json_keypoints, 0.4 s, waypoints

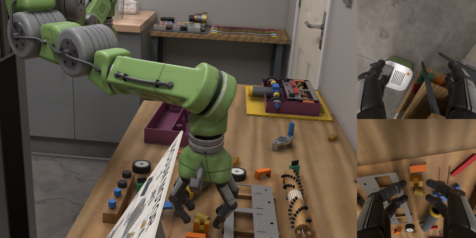R 512 -473 49, 2 17 -98, -99 14 0, 40, tips 18 -28 146, 18 28 146, -18 28 146, -18 -28 146. L 91 528 58, 0 0 -100, 92 39 0, 126, tips 18 74 147, 18 -74 147, -18 -74 147, -18 74 147. Base. Camera 518 -1261 524, -7 93 -35, 99 9 4
{"right": {"points": [509.5, -494.1, 166.9, 541.9, -477.6, 48.6, 482.4, -469.4, 48.7], "thumb": [18.4, -28.0, 146.4], "index": [18.4, 28.1, 146.2], "middle": [-18.4, 27.6, 146.2], "ring": [-18.4, -27.8, 146.5]}, "left": {"points": [90.7, 527.4, 178.1, 157.7, 556.6, 58.1, 23.4, 499.1, 58.1], "thumb": [18.4, 74.0, 146.6], "index": [18.4, -74.1, 146.5], "middle": [-18.4, -74.1, 146.5], "ring": [-18.4, 74.1, 146.5]}, "base": [0.0, 0.0, 0.000]}

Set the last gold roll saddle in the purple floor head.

{"right": {"points": [510.3, -494.1, 165.6, 527.7, -475.6, 47.4, 498.3, -471.5, 47.4], "thumb": [18.4, -14.6, 146.4], "index": [18.4, 14.8, 146.2], "middle": [-18.4, 14.8, 146.3], "ring": [-18.4, -14.4, 146.5]}, "left": {"points": [90.8, 527.5, 178.0, 157.7, 556.6, 58.0, 23.4, 499.2, 58.0]}, "base": [-0.1, -0.1, 0.000]}
